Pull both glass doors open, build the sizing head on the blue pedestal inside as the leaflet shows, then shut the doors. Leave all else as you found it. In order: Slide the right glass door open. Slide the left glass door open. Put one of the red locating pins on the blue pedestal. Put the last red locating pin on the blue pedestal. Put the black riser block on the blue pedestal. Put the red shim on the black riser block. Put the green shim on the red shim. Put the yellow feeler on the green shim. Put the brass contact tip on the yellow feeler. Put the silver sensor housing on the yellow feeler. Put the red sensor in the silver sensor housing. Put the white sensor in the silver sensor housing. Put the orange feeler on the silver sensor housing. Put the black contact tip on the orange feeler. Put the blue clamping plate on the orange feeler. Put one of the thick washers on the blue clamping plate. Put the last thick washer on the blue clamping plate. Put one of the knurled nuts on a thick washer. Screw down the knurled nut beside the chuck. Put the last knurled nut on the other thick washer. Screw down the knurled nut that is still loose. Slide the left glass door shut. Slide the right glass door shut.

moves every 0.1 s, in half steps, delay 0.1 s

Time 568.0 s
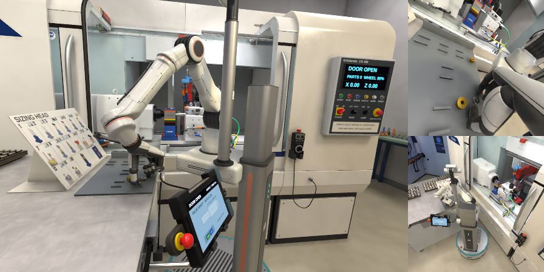C512 R444590438502600504538496593019t523538654i524595657m509561605r486557594l470555584e485459463

Rt501500501
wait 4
Rt500503500i500497500
Rt500505500i500495500
Ri500495500
Ri501495500
Ri501495500
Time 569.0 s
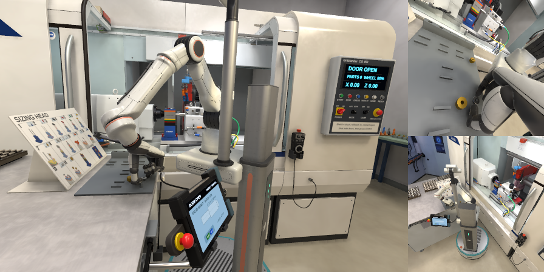C512 R444590438502600504537496593014t524541655i524592657m509561605r486557594l470555584e485459463

Rt500502500i500495500
Rt500503500i500495500
Rt500504500i500495500
Rt501504500i501494500
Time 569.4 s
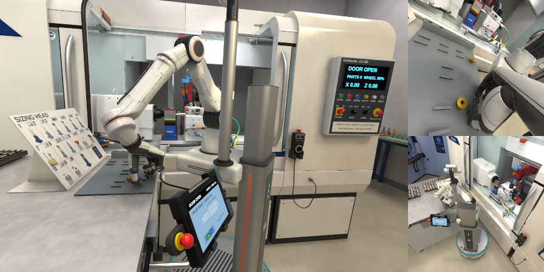C512 R444590438502600504537496593009t524544655i525586657m509561605r486557594l470555584e485459463

R499502503t500500499i500498499
Rt501502498i501497498m500500498r500500497l501501498
Rm500500495r500500496l501501496
R500500500t501504499i501496499r500500496
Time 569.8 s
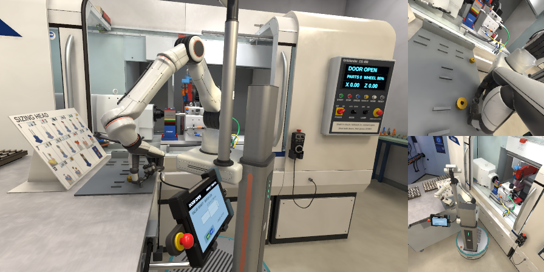C512 R444590438502600504538495593006t524545655i525584657m509561604r486557593l470555584e485459463

Rt500504499i500496499m500500495r500500496l501501496
R501500502m500500496r500500496l501501497
Rm500500496r500501496l500501497
Rm500500496r500501496l500501497
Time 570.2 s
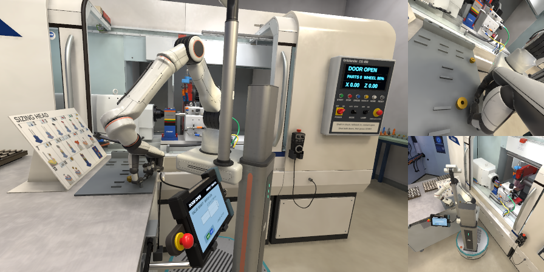C512 R444590438502600504537495593005t524546654i526583657m509562599r486557588l470557579e485459463

hold
Rm500501497r499501497l500501497
hold
hold
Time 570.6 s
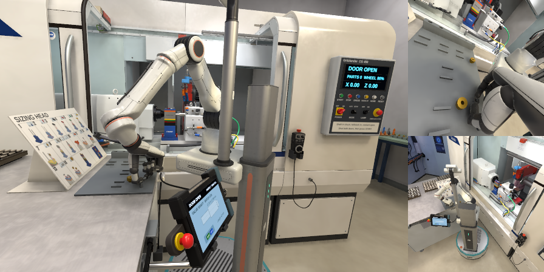C512 R444590438502600504537495593005t524546654i525583657m509562593r486558583l470558575e485459463

R501496502m500501499r500502499
R501490502
R501478502
R501468502
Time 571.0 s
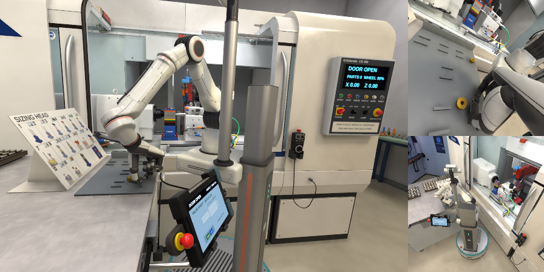C512 R444589438502600504537495593006t524546654i525583657m509563592r486560582l469558574e485459463

R501466502
R501470502
R501476502
R501482502
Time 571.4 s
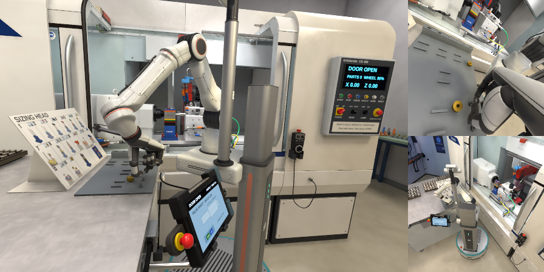C512 R444583438502600504537496593006t524546654i525583657m509563592r486560582l469558574e487456466

R501490502
hold
hold
hold
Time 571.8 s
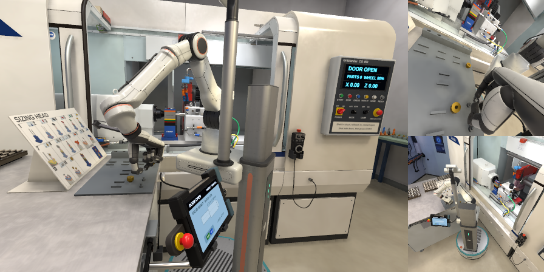C512 R444581438502600504537495593006t524546654i525583657m509563592r486560582l469558574e488455467

hold
R502480504
R500458509
R500442531
R500440558
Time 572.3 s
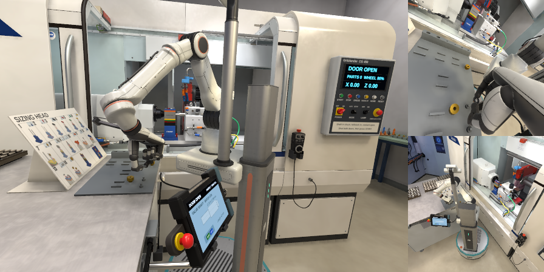C512 R444576438502600504538496593006t524546654i525583657m509563592r486560582l469558574e489454469

R502446589
R501454614
R501460629
R501464631
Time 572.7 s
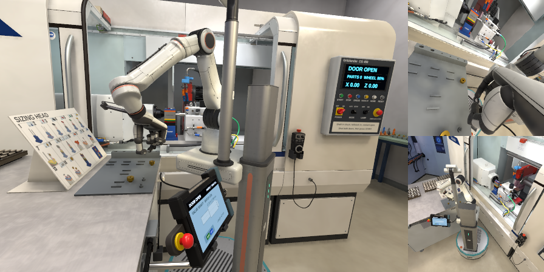C512 R444565456502600503537497593006t524546654i525583657m509563592r486560582l469558574e497446483

R501466631
R501466633506500499500
R501466631
R501466631
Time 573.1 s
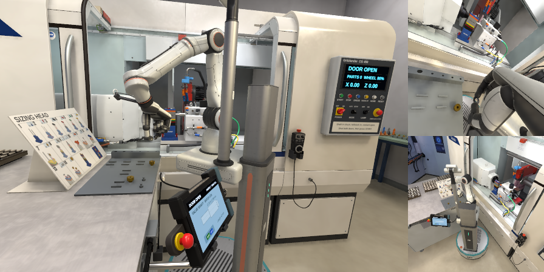C512 R444558480502600502537498593006t524546654i525583657m509563592r486560582l469558574e510441499

R501466631
R501466631506500499500
R501466633506498499500
R502466635
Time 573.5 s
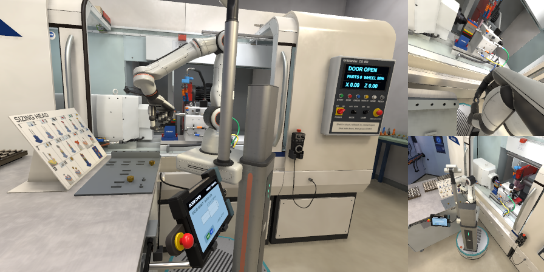C512 R443550511503600502537497593006t524546654i525583657m509563592r486560582l469558574e523441506

R501466633
R501466631
R501464631
R500464634506500499500
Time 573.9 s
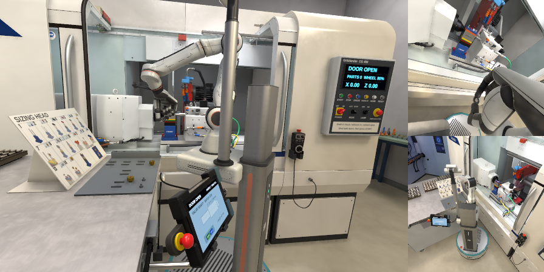C512 R444542540503600502536497593006t524546654i525583657m509563592r486560582l469558574e531442504

R500464634
R501464631
R501464631
R500464634
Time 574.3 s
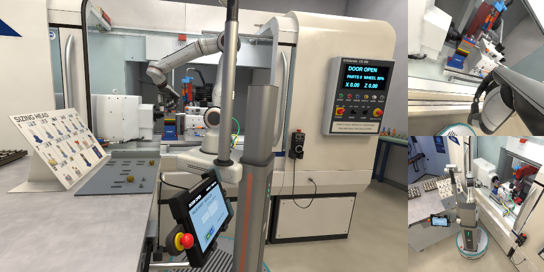C512 R443536564503600501536497593006t524546654i525583657m509563592r486560582l469558574e527441501

R500464634506498499500i501495497
R501464633
R502464631
R501466631
